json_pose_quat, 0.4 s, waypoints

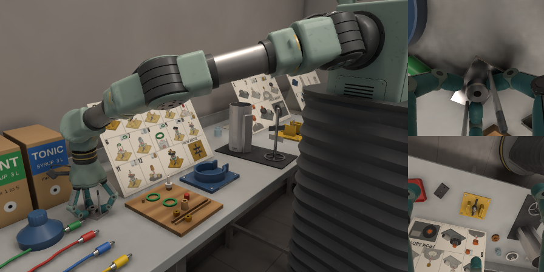R 394 -380 372, 0 0 -100, 0 100 0, 142, tips 0 -82 147, 71 41 147, -71 41 147. L 408 668 8, 0 0 -100, 100 -1 0, 33, tips 0 23 133, 22 -13 132, -21 -13 132. Base. Camera -347 821 458, 78 -54 -32, -57 -82 -1
{"right": {"position": [0.394, -0.380, 0.372], "rotation": [0.000, 0.000, -1.000, -0.001], "gripper": 0.142, "thumb": [0.000, -0.082, 0.147], "index": [0.071, 0.041, 0.147], "middle": [-0.071, 0.041, 0.147]}, "left": {"position": [0.408, 0.668, 0.008], "rotation": [0.000, -0.711, -0.703, 0.000], "gripper": 0.033, "thumb": [0.000, 0.023, 0.133], "index": [0.022, -0.013, 0.132], "middle": [-0.021, -0.013, 0.132]}, "base": [0.000, 0.000, 0.000]}

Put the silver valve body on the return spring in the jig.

{"right": {"position": [0.393, -0.380, 0.372]}, "left": {"gripper": 0.026, "thumb": [0.000, 0.025, 0.133], "index": [0.016, -0.010, 0.132], "middle": [-0.015, -0.009, 0.132]}}
